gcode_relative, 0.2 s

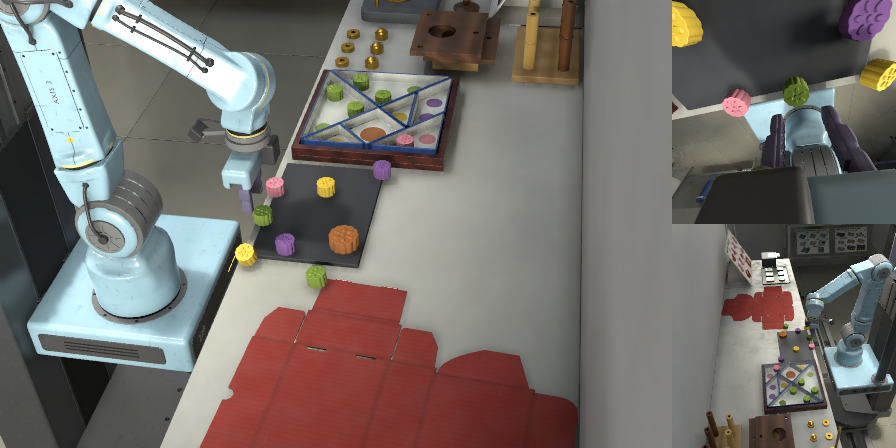R 292 24 60, 0 0 -100, -2 -100 0, 38. Camera 694 -1077 942, -19 75 -64, 98 20 -6

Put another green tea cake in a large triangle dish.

G91 G1 X4.2 Y0.5 Z-4.2
